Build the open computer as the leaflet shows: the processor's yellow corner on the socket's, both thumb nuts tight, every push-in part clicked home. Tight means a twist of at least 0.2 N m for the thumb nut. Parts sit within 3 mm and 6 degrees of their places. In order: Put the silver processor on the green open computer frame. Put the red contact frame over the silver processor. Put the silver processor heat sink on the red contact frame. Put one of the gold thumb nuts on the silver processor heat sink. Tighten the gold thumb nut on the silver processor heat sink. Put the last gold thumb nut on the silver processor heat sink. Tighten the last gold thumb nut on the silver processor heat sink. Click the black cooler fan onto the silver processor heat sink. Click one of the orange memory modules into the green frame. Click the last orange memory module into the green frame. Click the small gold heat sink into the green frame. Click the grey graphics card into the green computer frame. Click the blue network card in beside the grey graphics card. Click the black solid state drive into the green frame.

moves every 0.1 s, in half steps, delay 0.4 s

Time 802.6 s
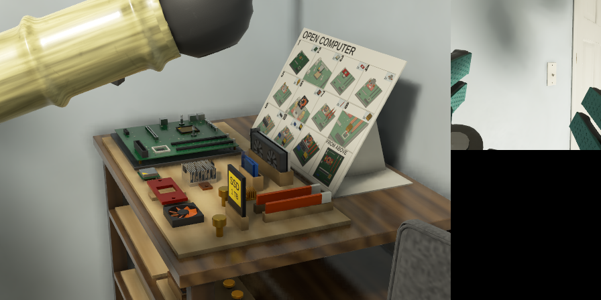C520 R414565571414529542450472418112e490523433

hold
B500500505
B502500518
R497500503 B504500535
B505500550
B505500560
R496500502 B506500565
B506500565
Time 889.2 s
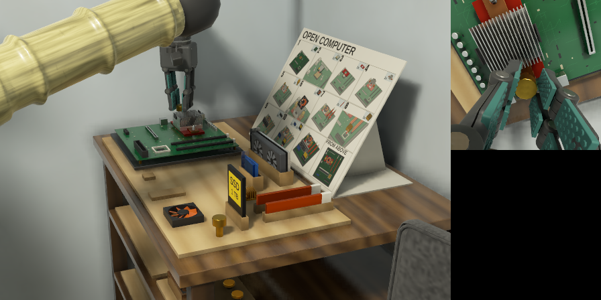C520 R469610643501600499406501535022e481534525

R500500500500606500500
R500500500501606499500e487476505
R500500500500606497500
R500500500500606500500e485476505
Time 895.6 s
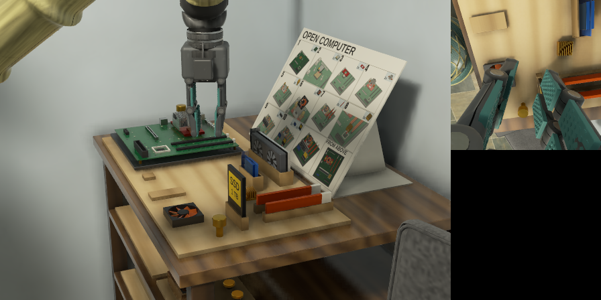C520 R489590528501600501600499507030e487495414

R510572454496470499500
R505564477497484500500
R500548492499494499500
R497526497
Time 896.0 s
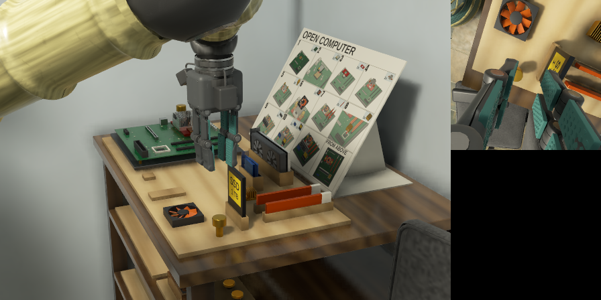C520 R493601508501600501585499553030e490516391

hold
R500500500500500500500
hold
hold
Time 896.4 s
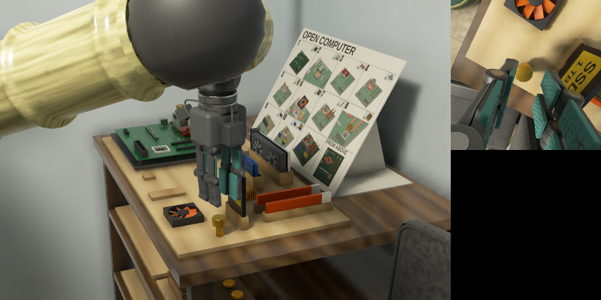C520 R494611505501600500580499560030e491521389

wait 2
R497498500
hold
R499498501
hold
R499500501
R499500501500500500507
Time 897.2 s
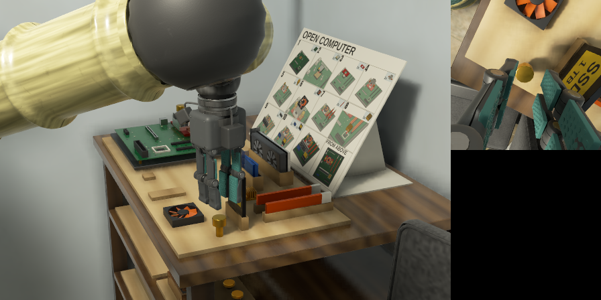C520 R494611504501600500580499560030e491521389

R497508500
R496520499499500501500
R496528499
R497532500e509514505
R497532500e510516504
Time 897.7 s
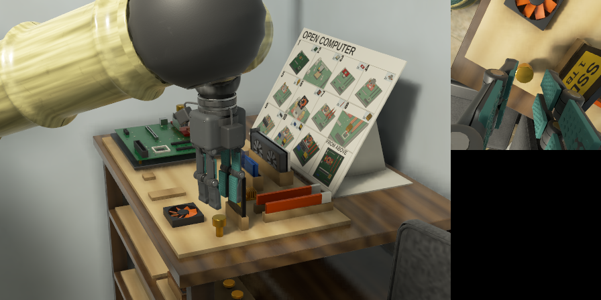C520 R494611505501600500580499560031e491521389

R499530501e507508504
R499522501e504504504
Re501502499
hold
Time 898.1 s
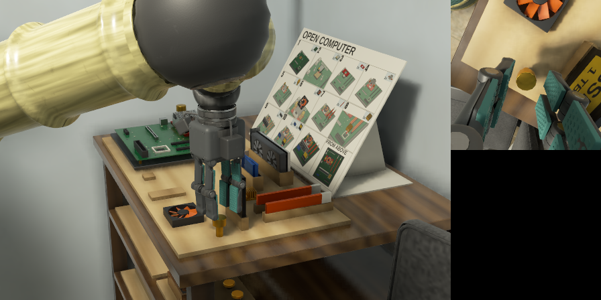C520 R493618504500600499580500560037e493523391

hold
R500500500500500500464
hold
hold
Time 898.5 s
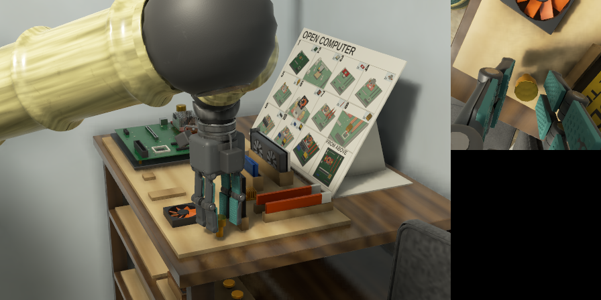C520 R493622505500600499580500560037e493523392

hold
hold
hold
R499498501
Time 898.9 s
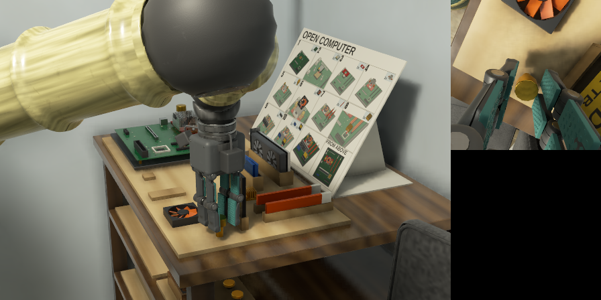C520 R493622504500600499580500560022e493523392

R499480501
R499454501
R499422504500498500500
R496396510500494500500e485480486
R495394534500482500500e493470516
R491410568499466501500e502440562
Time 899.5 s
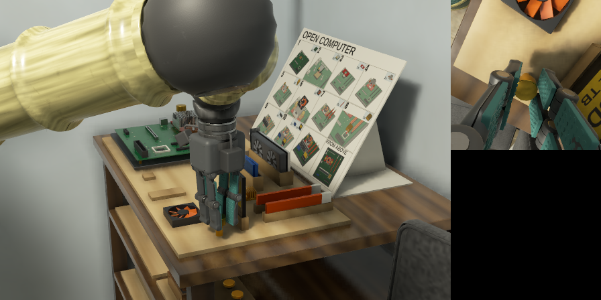C520 R493620504500600499580500560021e493523391

R486438599499452501500e508424602
R482466618500442500500e513432623
R481490622501438499500e516452628
R484506622503436500500e516470628
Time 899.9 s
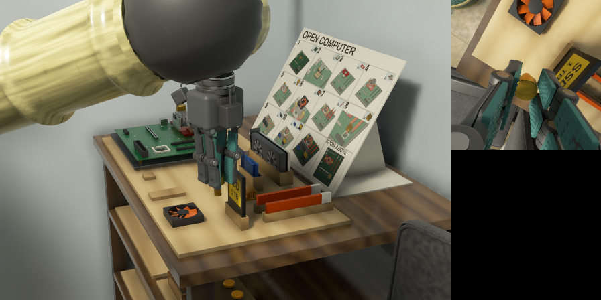C520 R493598509501600500574499567021e491514395

R485512623503436503500e515486627
R484514625501436501500e513496626
R482514624503436500500e510504623
R482514624504436498500e506510619
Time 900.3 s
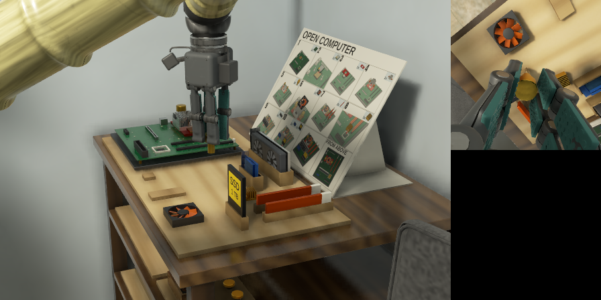C520 R489592534501600498539501592021e494502423

R484514622503436500500e502518617
R484516622503436500500e499524617
R482516624503436500500e495528613
R482514624503436500500e490532612
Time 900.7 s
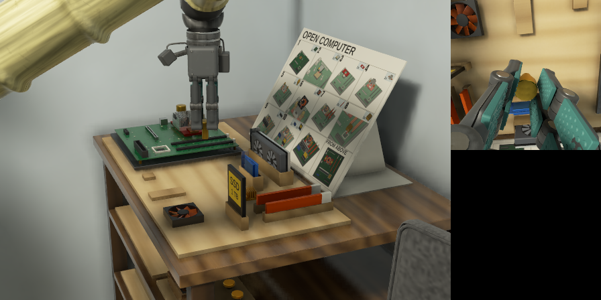C520 R486594558500600498497502600021e495501445

R484514622503436500500e486536611
R485514621504438498500e483540608
R486516611504444498500
R488518594501452499500e484546581
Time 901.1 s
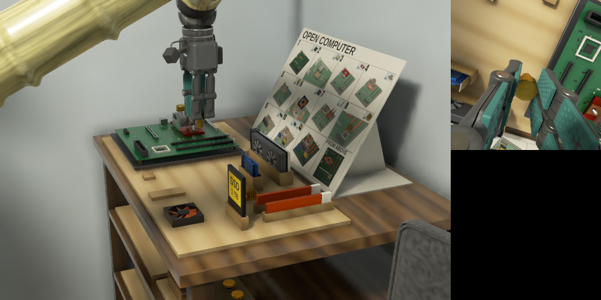C520 R482597585500600499451501587021e495506471

R492522567501464499500e493548560
R497526541501478499500
R501520520503488500500
hold
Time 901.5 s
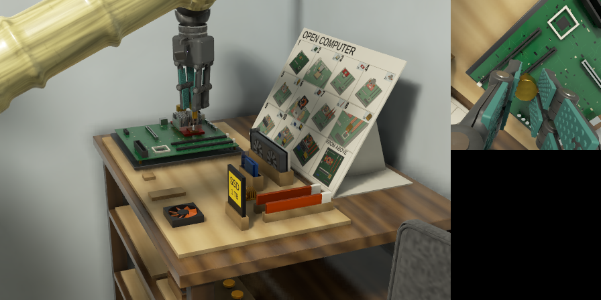C520 R478601613499600499415500553021e490517499

hold
hold
hold
hold
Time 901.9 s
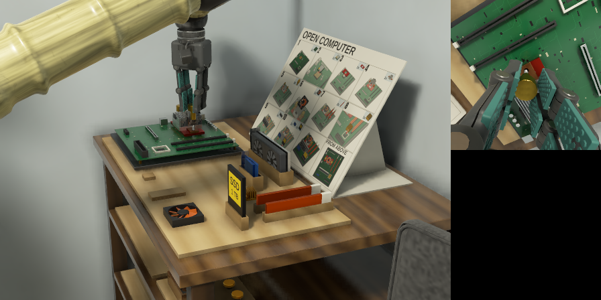C520 R478605621499600500408500539021e490522504

R501500499
hold
hold
hold
R497502500
